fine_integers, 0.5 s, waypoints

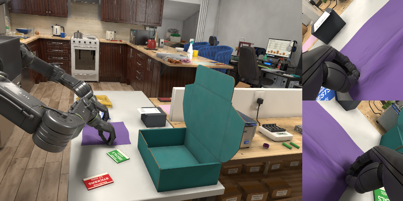R 481 -56 792, 4 0 -100, 99 11 4, 0, tips 14 38 102, 18 49 105, 3 47 104, -11 45 102, -24 47 92. L 478 159 791, 4 -1 -100, -99 10 -4, 0, tips 14 -41 100, 18 -47 104, 4 -48 104, -11 -45 102, -23 -47 92. Base. Camera 378 -974 1302, 29 90 -31, 96 -28 9
48121,-5556,79195,20789,23145,471,0,1387,3836,10175,1787,4910,10503,316,4743,10351,-1053,4505,10219,-2367,4665,9187,47756,15864,79136,-20936,23134,-452,0,1384,-4113,10012,1770,-4666,10420,380,-4834,10401,-1078,-4534,10221,-2349,-4690,9213,0,0,0

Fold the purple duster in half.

48050,-5672,81492,20953,23342,171,0,1486,5143,9583,1686,3897,10096,321,4450,10249,-1052,4469,10217,-2267,4565,9187,47641,16097,81481,-21043,23251,-184,0,1476,-5033,9640,1732,-3667,10067,343,-4447,10317,-1077,-4344,10220,-2349,-4590,9213,-3,27,1
